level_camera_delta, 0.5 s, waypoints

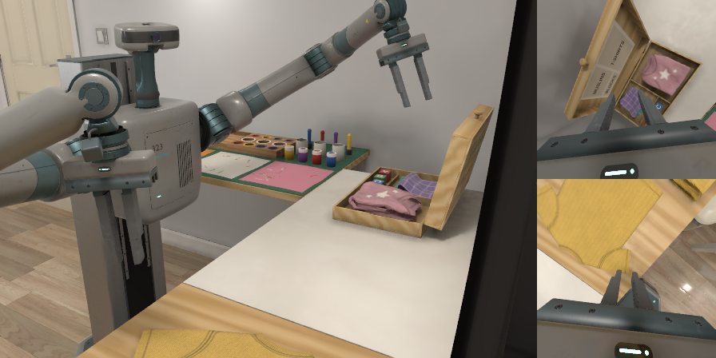R -231 366 671, 8 100 -4, -100 8 2, 24. L 413 233 1311, 32 93 -20, -95 29 -14, 53. Base. Camera 549, 0 33 94, 100 1 0

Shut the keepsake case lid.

R500500500 L537465473481453507500
